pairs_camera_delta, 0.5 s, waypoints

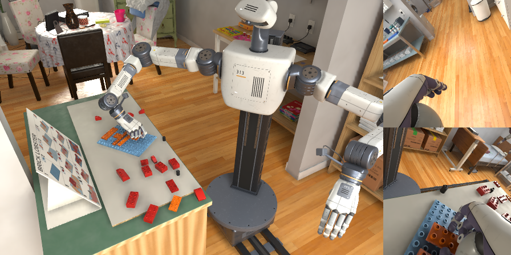R -264 46 1421, 7 76 64, 90 22 -37, 16, tips 16 26 106, 17 68 108, 7 45 63, -10 43 56, -22 42 51. L 423 282 905, 1 81 59, 58 -48 66, 96, tips 15 12 123, 21 -106 124, 4 -106 125, -13 -107 122, -28 -104 102. Base. Camera 888, -1 -81 -58

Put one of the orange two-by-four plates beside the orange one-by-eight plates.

R: position x=+0 y=-5 z=-3 rotation rx=+0.0 ry=+0.3 rz=-0.6 grip=-15 thumb thumb_x=-1 thumb_y=+3 thumb_z=-1 index index_x=+1 index_y=-6 index_z=-2 middle middle_x=+0 middle_y=-1 middle_z=+1 ring ring_x=+0 ring_y=+0 ring_z=+0 little little_x=+0 little_y=+0 little_z=+0 | L: position x=-1 y=+0 z=+0 rotation rx=+0.0 ry=+0.0 rz=-0.1 | base forward=+0 left=+0 turn_left=+0.0
